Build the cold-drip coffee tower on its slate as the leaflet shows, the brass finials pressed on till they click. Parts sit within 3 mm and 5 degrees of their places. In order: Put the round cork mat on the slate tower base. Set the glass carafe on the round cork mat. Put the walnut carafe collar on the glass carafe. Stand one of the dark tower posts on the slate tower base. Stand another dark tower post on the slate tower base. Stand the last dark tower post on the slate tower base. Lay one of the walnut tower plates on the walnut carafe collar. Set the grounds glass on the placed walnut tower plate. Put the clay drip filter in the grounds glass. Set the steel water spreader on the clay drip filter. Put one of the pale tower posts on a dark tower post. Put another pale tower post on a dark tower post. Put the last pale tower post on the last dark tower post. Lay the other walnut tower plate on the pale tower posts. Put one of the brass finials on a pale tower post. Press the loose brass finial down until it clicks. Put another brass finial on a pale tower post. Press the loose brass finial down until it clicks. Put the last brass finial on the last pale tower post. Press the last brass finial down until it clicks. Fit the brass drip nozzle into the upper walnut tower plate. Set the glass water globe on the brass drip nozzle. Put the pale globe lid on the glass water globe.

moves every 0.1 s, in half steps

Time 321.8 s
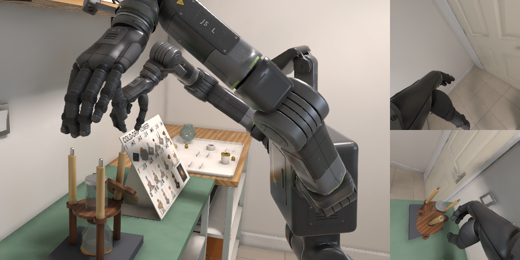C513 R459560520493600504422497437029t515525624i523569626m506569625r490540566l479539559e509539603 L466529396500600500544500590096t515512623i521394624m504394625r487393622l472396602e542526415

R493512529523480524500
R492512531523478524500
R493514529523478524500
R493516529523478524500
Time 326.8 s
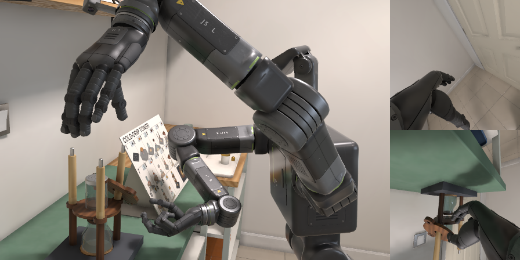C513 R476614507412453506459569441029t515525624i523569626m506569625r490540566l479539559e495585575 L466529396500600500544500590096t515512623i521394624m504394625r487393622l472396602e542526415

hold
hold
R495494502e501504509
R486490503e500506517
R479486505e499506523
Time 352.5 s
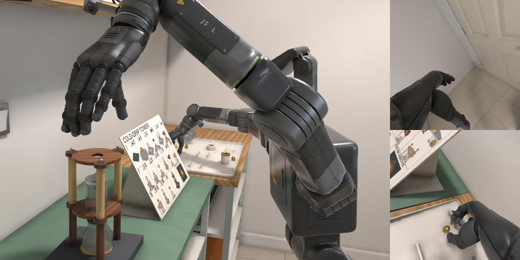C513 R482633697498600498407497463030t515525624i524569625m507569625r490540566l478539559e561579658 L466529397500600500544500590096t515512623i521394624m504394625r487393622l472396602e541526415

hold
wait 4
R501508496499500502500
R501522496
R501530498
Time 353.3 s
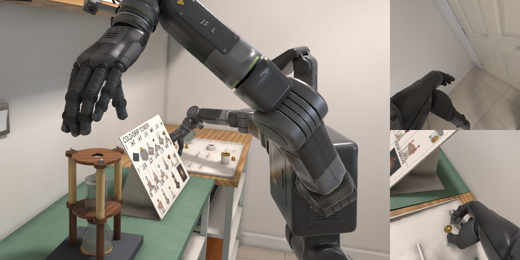C513 R482636696497600498407496463030t515525624i524569625m507569625r490540566l478539559e561579658 L466529397500600500544500590096t515512623i521394624m504394625r487393622l472396602e541526415

R501530498502500501500t500503500i500497500m500497500
R499522497t500505500i500495500m500495500
R501510498t500505500i500495500m500495500
Rt500505500i500495500m500495500
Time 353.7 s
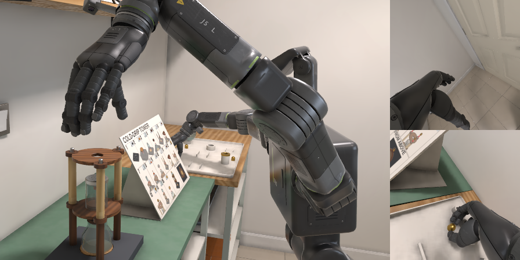C513 R482641696497600499407496463020t515529624i524564626m507564625r490540566l478539559e560580657 L466529397500600500544500590096t515512623i521394624m504394625r487393622l472396602e541526415

Rt500504500i500495500m500495500
Rt500504500i500494500m500495500
Rt500505500i500494500m500495500
Rt500499500i500500499m500495500
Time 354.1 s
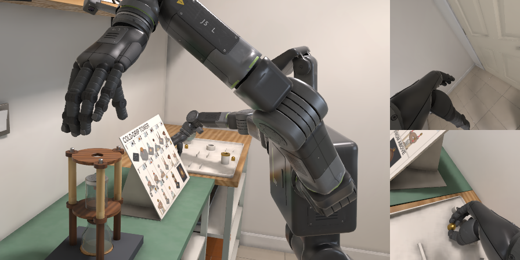C513 R482640696496600499407496463013t514532625i524560626m507559626r490540566l478539559e560580657 L466529397500600500544500590096t515512623i521394624m504394625r487393622l472396602e541526415

Rt500500499m500497500
Rt501510497i499494498m499497498
Rt502519495i498490498m499495497r500500497l501500498
hold
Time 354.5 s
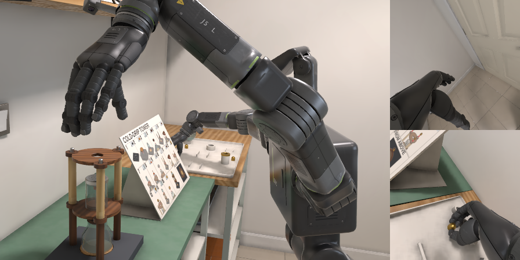C513 R482640696497600499407496463010t514534624i524560626m506557625r490540564l479539558e560580657 L466529397500600500544500590096t515512623i521394624m504394625r487393622l472396602e541526415

R501490496t502515495i498490497r500500497l501501497
R501480496m500494497r500500497
R501456498l500500498
R503430499r500500497l500500498
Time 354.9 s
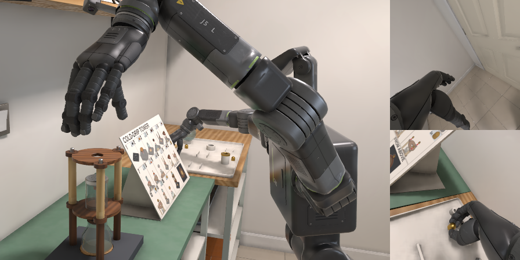C513 R482635696496600499407496463010t514534624i524560626m506557625r490540561l479540555e561579658 L466529397500600500544500590096t515512623i521394624m504394625r487393622l472396602e541526415

R503404499
R503388499t502514496m500495498r500501497l500501498e499478502
R501378498t502515495i498489496l500501498e487476499
R501378498t503517495i498488496m500494497r500501498l500501498e480474496
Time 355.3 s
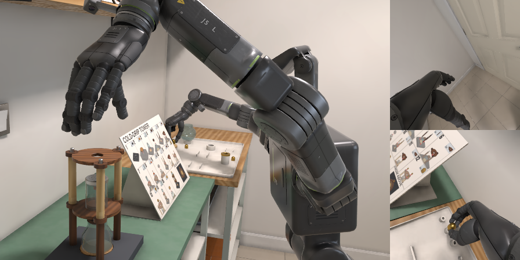C513 R482612696496600499407496463010t514534624i524559626m506557625r490541558l478541553e562575658 L466529397500600500544501590096t515512623i521394624m504394625r487393622l472396602e542526415

R501380496t503519493i498487495m499492496l500501498e466472493
R499380497t503520493i497487495r499501499e456464487
R502386484e466462489
R505396459500498500500t504519493m500494497r500501499e497472497
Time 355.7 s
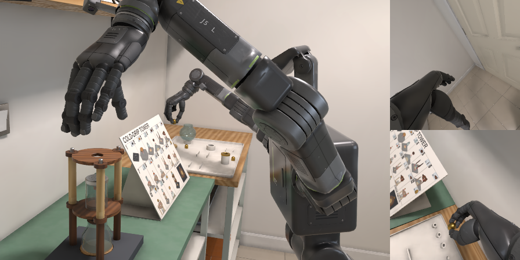C513 R482589695496600499407496463008t513535624i524559626m505556624r490542557l478542551e555569656 L466529397500600500544500590096t515512623i521394624m504394625r487393622l472396602e542526415

R507412432
R510432407500496500500t504516495m500496499r500501499
R514454392t504518494i497486495m500495498
R515466385498496499500t504519494
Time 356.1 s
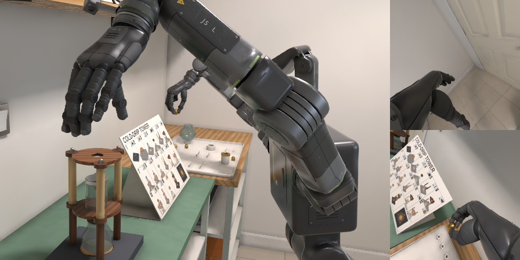C513 R484577676496600499408496461008t514534624i524560626m506556625r490543556l478542551e562570658 L466529397500600500544500590096t515512623i521394624m504394625r487393622l472396602e542526415

R514476381498496499500m500494497
R512482380498494499500i497485494
R511484378
R509484377497496501500
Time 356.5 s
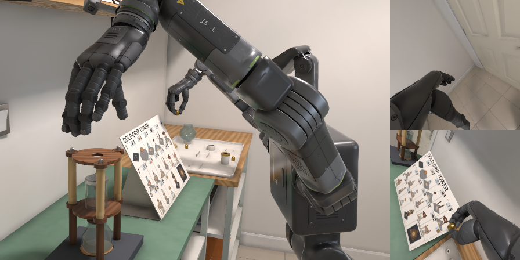C513 R486573652496600499409497459008t514534624i524559626m506556625r490543556l478542551e569573659 L466529397500600500544500590096t515512623i521394624m504394625r487393622l472396602e542526415

R509486379497494501500
R505486377
R501486376498494499500
R498486379
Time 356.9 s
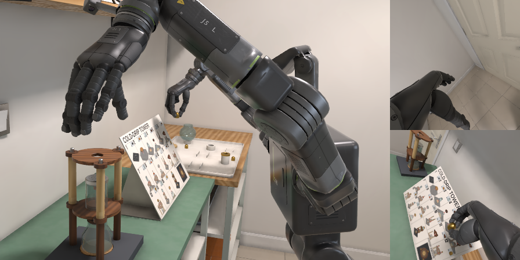C513 R487571627496600499411496455008t514534624i524559626m506556624r490543556l478542551e567572658 L466529397500600500544500590096t515512623i521394624m504394625r487393622l472396602e542526415

R493486381498496499500
R489486380498496499500t504516495i497486495m500497499e453472488 Le500502500
R486486381498494499500t504513496i497488496m500498500
R483484384t504514495i497487495m500498499
